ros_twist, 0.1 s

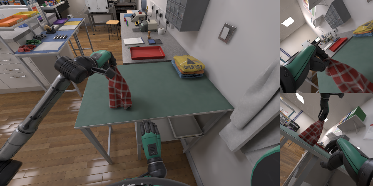R 329 -63 915, 85 3 -53, 53 3 85, 44, tips 15 17 124, 21 76 125, 4 76 125, -13 77 121, -27 78 110. L 547 52 1124, 47 -20 -86, -79 33 -51, 0, tips 17 -47 121, 22 -58 126, 4 -53 124, -13 -51 122, -27 -52 109. Base. Head -8 45. Camera 92 -11 1423, 68 -10 -72, -14 -99 0

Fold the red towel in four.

right_twist: {linear: {x: 0.000, y: 0.000, z: 0.000}, angular: {x: 0.00, y: 0.00, z: 0.00}}
right_gripper: {position: 0.044}
right_thumb: {thumb_x: 0.000, thumb_y: 0.000, thumb_z: 0.000}
right_index: {index_x: 0.000, index_y: 0.000, index_z: 0.000}
right_middle: {middle_x: 0.000, middle_y: 0.000, middle_z: 0.000}
right_ring: {ring_x: 0.000, ring_y: 0.000, ring_z: 0.000}
right_little: {little_x: 0.000, little_y: 0.000, little_z: 0.000}
left_twist: {linear: {x: 0.009, y: -0.009, z: 0.089}, angular: {x: 0.00, y: -0.07, z: -0.02}}
left_gripper: {position: 0.000}
left_thumb: {thumb_x: 0.000, thumb_y: 0.000, thumb_z: 0.000}
left_index: {index_x: 0.000, index_y: 0.000, index_z: 0.000}
left_middle: {middle_x: 0.000, middle_y: 0.000, middle_z: 0.000}
left_ring: {ring_x: 0.000, ring_y: 0.000, ring_z: 0.000}
left_little: {little_x: 0.000, little_y: 0.000, little_z: 0.000}
cmd_vel: {linear: {x: 0.000, y: 0.000}, angular: {z: 0.00}}
head: {pan: 0.00, tilt: 0.00}
